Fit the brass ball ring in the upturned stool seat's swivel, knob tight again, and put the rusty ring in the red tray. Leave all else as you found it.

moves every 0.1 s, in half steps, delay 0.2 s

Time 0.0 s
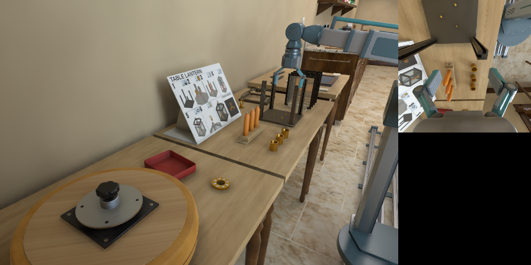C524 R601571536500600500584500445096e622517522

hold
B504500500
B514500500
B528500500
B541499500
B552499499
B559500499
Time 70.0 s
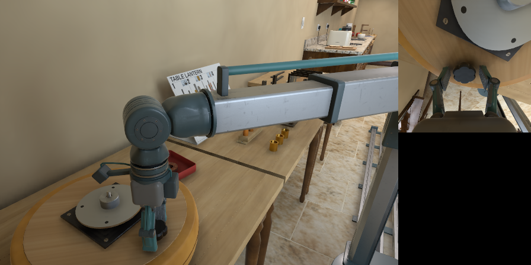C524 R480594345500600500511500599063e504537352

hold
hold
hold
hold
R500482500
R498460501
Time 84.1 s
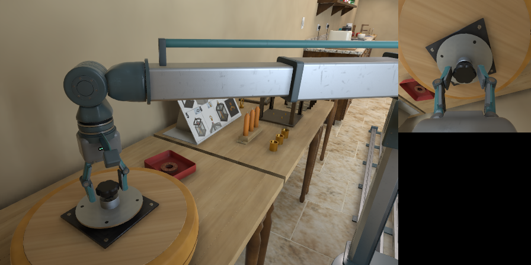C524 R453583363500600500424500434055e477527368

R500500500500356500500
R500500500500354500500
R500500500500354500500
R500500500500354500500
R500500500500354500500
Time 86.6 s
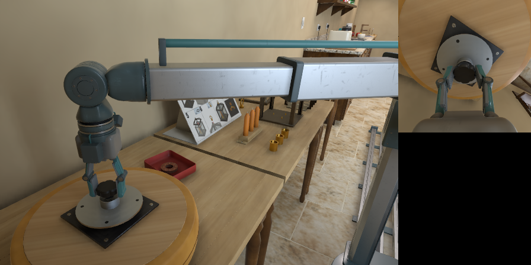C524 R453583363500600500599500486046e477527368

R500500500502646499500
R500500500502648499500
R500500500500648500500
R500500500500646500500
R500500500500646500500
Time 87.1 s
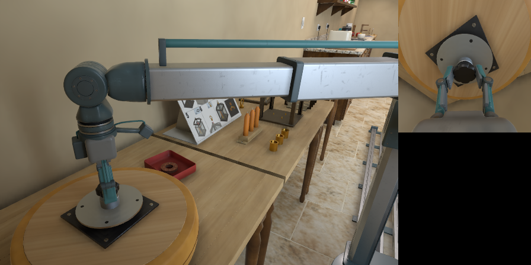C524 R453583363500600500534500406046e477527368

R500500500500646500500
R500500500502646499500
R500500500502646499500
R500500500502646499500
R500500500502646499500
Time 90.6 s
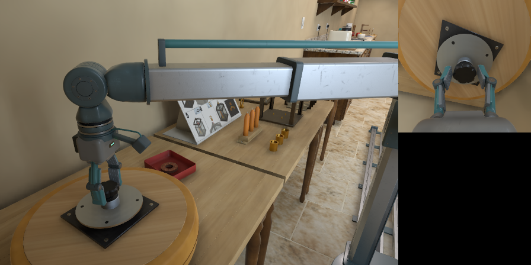C524 R453584363500600500489500401055e477527368

R500500500500354500500
R500500500500354500500
R500500500498354501500
R500500500500354500500
R500500500500356500500
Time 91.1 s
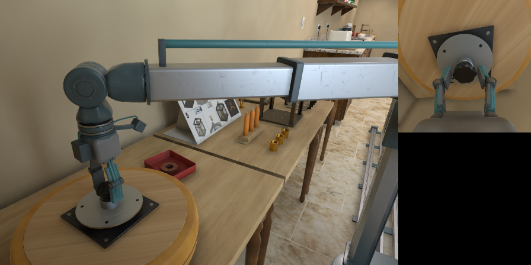C524 R453584363500600500583500444055e477527368

R500500500500356500500
R500500500499356498500
R500500500499354498500
R500500500500362500481
R500500500500406500500
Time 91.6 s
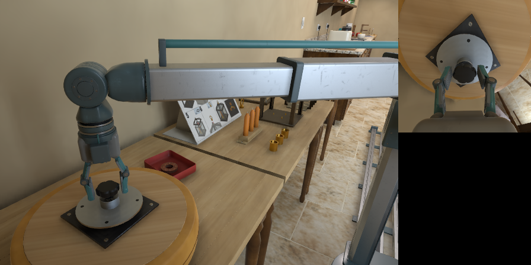C524 R453584363500600500589500546055e477527368

R500500500500456500500
R500500500500496500500
R500500500500518500500
R500500500500560500500
R500500500500602500500
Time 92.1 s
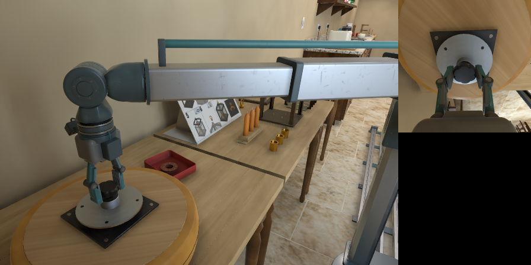C524 R453584363500600500556500583046e477527368

R500500500500632500500
R500500500500642500500
R500500500500644500500
R500502500500646500500
R500502500500646500500
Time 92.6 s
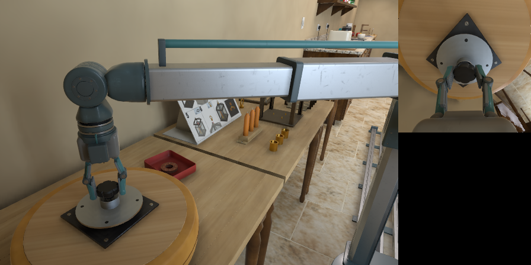C524 R453584363500600500598500518046e477527368

R500502500502646499500
R500502500502646499500
R500502500502646499500
R500502500502646499500
R500502500500646500500
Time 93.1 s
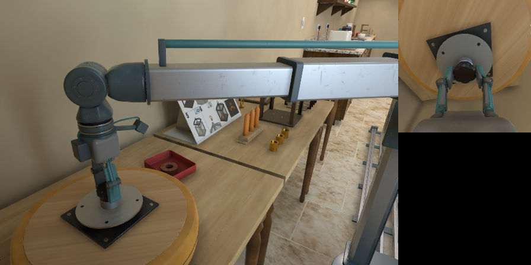C524 R453584363500600500562500421046e477527368

R500502500500646500500
R500502500502646499500
R500502500502646499500
R500502500502646499500
R500502500502646499500
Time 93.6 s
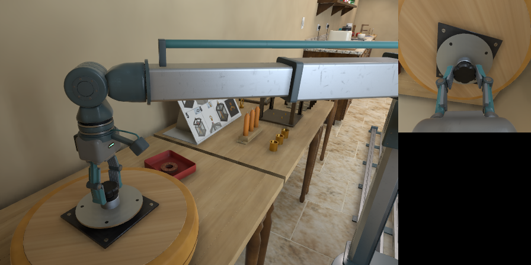C524 R453584363500600499460500409046e477527368

R500502500502646499500
R500502500502646499500
R500502500502646499500
R500502500502646499500
R500502500502646499500
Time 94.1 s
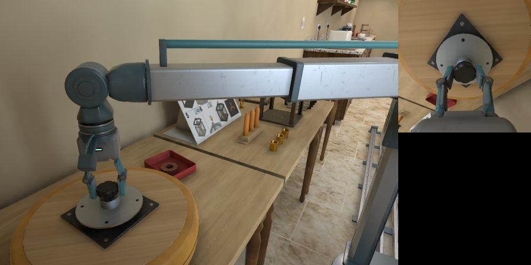C524 R453584363500600500400500493046e478528368

R500502500499646498500
R500502500499638498500
R500502500499598498500
R500502500499552498500
hold
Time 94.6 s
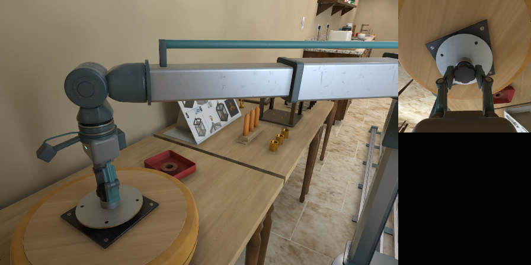C524 R453584363500600500445500583046e478528368

hold
hold
R500500500500496500510
R500500500500492500509
R500500500499484498500
R500500500499474498500
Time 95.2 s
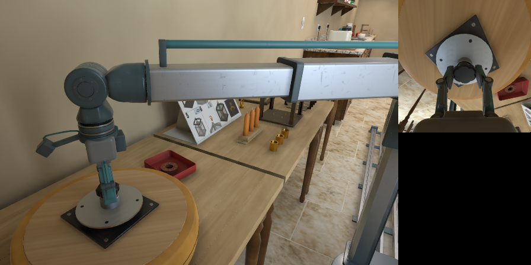C524 R453584363500600500456500590046e477528368

R498500501500438500500
R500500500500402500500
R500500500500374500500
R500500500500364500500
R500500500500360500500
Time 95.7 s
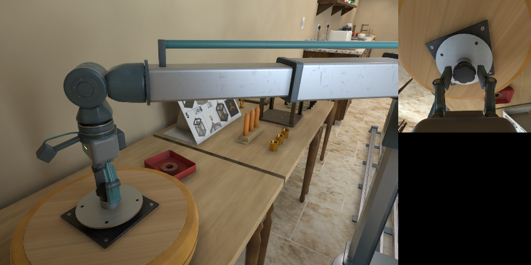C524 R453584363500600500430500571055e477528368

R500500500500358500500
R500500500500358500500
R500500500499358498500
R500500500499360498500
R500500500499360498500
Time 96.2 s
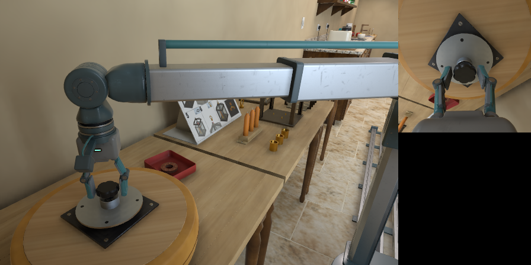C524 R453584363500600500403500476055e477528368

R500500500500360500500
R500500500498360501500
R500500500498360501500
R500500500500358500500
R500500500500358500500
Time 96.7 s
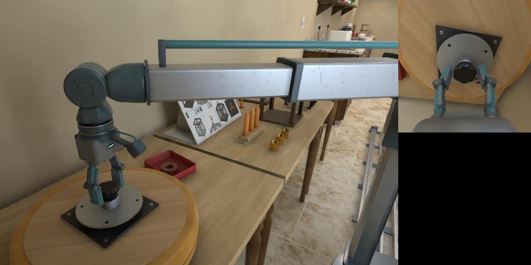C524 R453584363500600500472500404055e477528368

R499500498500358500500
R500500500500360500500
R500500500500360500500
R500500500500360500500
R500500500500360500500
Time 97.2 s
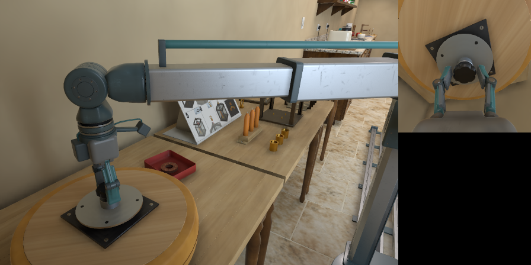C524 R453584363500600500569500428055e477528368

R500500500500360500500
R500500500500358500500
R500500500500358500500
R500500500500358500500
R500500500500360500500
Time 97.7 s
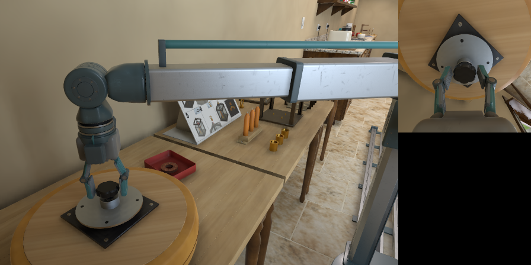C524 R453584363500600500597500523055e477528368

R500500500500368500481
R500500500500410500500
R500500500500458500500
R500500500500496500500
R500500500500518500500
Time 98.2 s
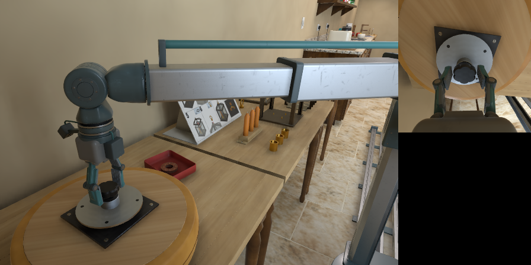C524 R453584363500600500536500593052e477528368

R500500500500556500500
R500500500500594500500
R500500500500622500500
R500500500500630500500
R500500500500634500500
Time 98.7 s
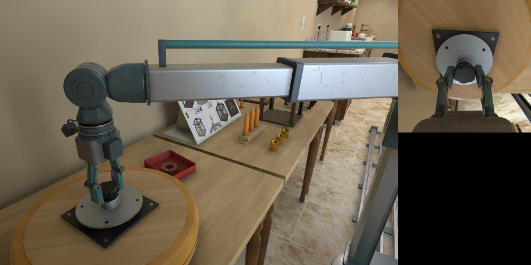C524 R453584363500600500556500583045e477528368

R500500500500634500500
R500500500500634500500
R500500500500634500500
R500500500500634500500
R500500500500634500500
